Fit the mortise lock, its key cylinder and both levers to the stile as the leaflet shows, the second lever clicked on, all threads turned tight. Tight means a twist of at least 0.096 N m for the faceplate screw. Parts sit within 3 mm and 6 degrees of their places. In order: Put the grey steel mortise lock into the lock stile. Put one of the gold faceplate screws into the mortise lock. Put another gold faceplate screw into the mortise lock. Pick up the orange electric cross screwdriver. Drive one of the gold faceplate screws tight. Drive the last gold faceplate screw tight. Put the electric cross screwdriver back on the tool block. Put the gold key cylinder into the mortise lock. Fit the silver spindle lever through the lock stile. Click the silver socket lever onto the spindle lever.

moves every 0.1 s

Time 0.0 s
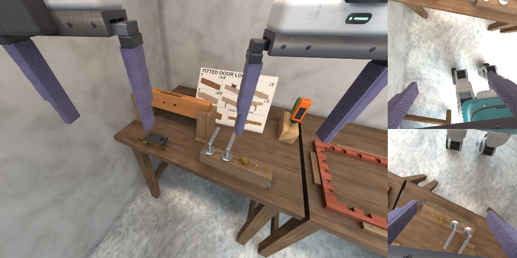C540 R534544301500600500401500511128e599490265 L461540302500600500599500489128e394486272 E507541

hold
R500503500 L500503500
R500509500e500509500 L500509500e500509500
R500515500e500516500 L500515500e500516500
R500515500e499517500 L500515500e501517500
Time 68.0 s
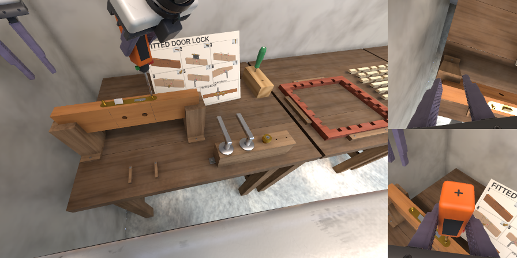C552 R461542346444563553568499573042e574504310 L393559344500600500579500561038e389501269 E490553

R500509501
R500509501
R500509501
hold
R500509502
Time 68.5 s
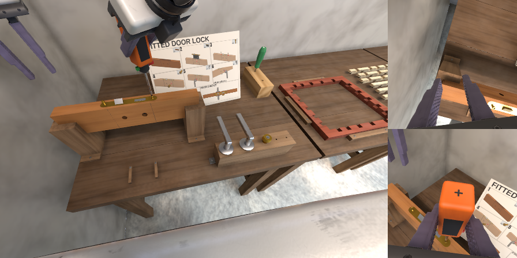C552 R461543346444563553568499573042e574504310 L393559344500600500579500561038e389501269 E490553

R500509501
R500509501
R500509501
hold
R500509501
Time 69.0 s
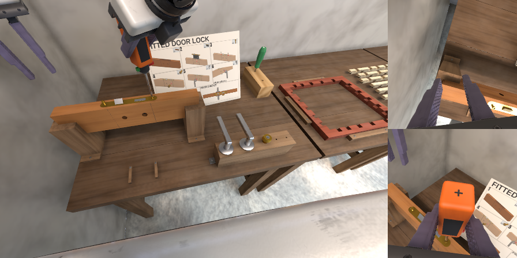C552 R461543346444563553568499573042e574504310 L393559344500600500579500561038e389501269 E490553

R500509501
R500509501
R500509501
R500509501
R500510501
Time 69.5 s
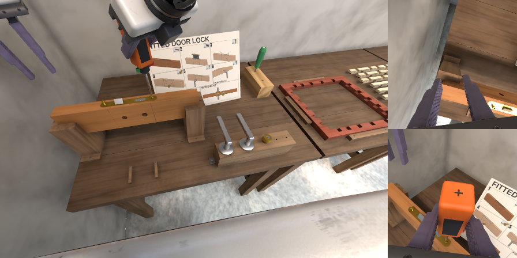C552 R461543346444563553568499573042e574504310 L393559344500600500579500561038e389501269 E490553

hold
hold
hold
R500509502
hold
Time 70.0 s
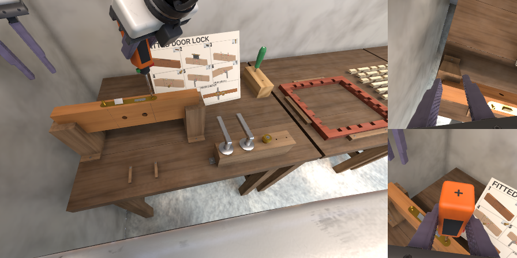C552 R461544346444563553568499573042e574505310 L393559344500600500579500561038e389501269 E490553

hold
hold
R500508501
hold
hold
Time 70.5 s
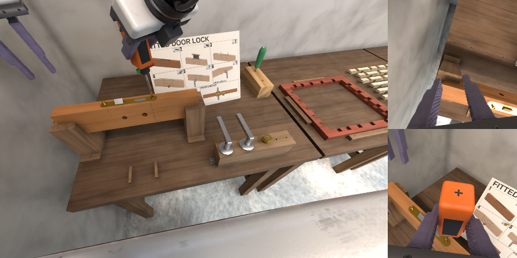C552 R461544346443563552567500574042e574505311 L393559344500600500579500561038e389501269 E490553

hold
hold
hold
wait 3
R500506502
R500504502
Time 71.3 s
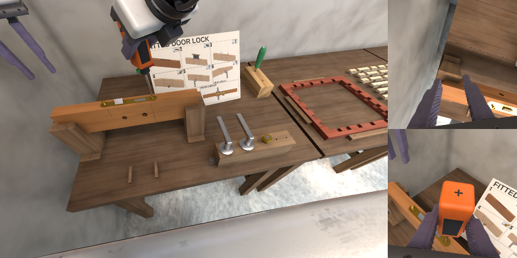C552 R461544346443563552567499575042e574505311 L393559344500600500579500561038e389501269 E490553

R501502501
R501501501500502500500
hold
R500500501500501500500
R500500501500500500500
R500500501500499500500
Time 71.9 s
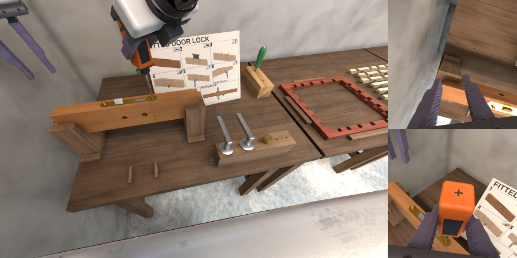C552 R461544346443564552567500575042e575505310 L393559344500600500579500561038e390501269 E490553

hold
R500499500500499500500
R500493500
R499486500
R493475498501502500500
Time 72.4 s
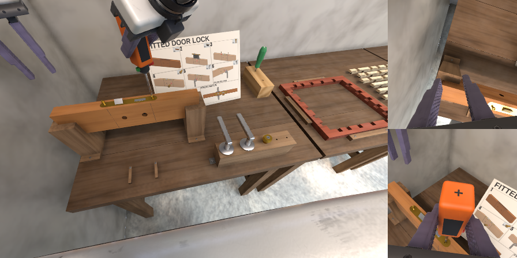C552 R461542346442564550565500576042e575505310 L393559344500600500579500561038e390501269 E490553

R485475495
R470485493500500500500e471486498
R458494491500497500500
R453499489501496500500
R454499489501496501500
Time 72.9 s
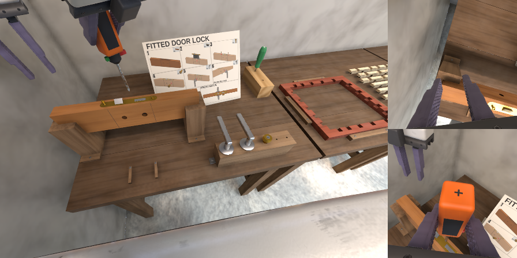C552 R444535342442565549564499577042e558499309 L393559344500600500579500561038e390501269 E490553

R458502490500497501500
R464505492500497501500
R473507494
R483507496
R492504498
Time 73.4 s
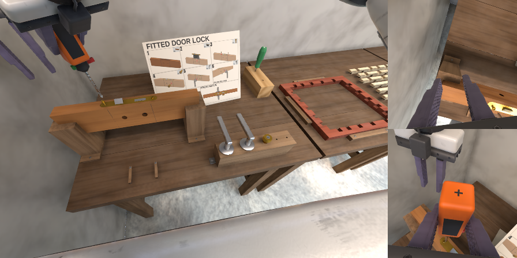C552 R426538338440564547561500579042e542501308 L393559344500600500579500561038e390501269 E490553

hold
R500499500
hold
R500500499
R500503499
R500506500
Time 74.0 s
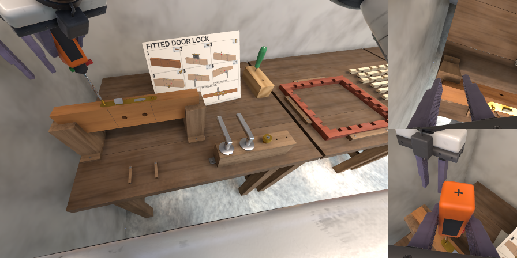C552 R425539338439564547561500579042e541501309 L393559344500600500579500561038e390501269 E490553

R500509500
R500511500
R500508500
R500509500
hold
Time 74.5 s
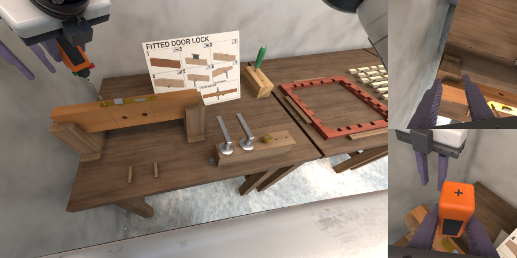C552 R425541338439563548561499579042e541502309 L393559344500600500579500561038e389501269 E490553

R499509501
R499509501
R499509501
R499509501
R499509501
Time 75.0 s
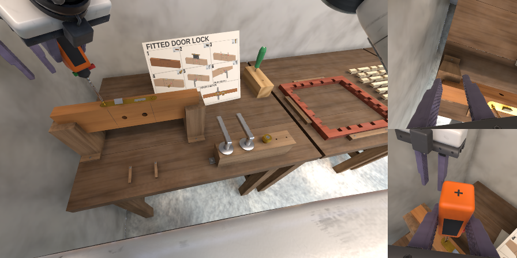C552 R425541338439563547561499579042e541502309 L393559344500600500579500561038e389501269 E490553

R499509501
hold
R499509501
R499509501
R499509500
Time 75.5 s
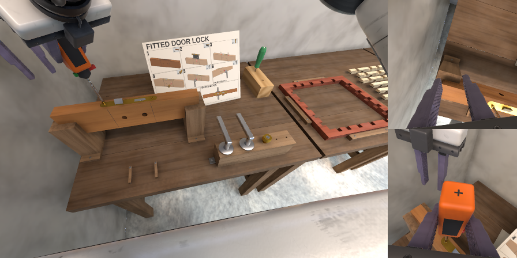C552 R425542338439564547561499579042e541503310 L393559344500600500579500561038e389501269 E490553

hold
R499509501
R499509501
hold
R499509501
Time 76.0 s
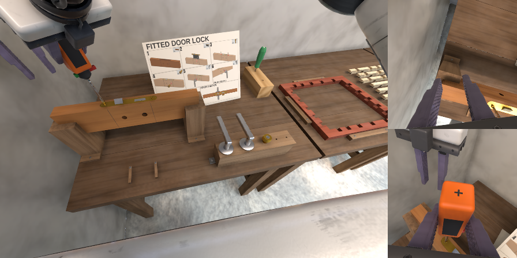C552 R425542338439564547561499579042e541503310 L393559344500600500579500561038e389501269 E490553

hold
R499509501
hold
R499509500
hold
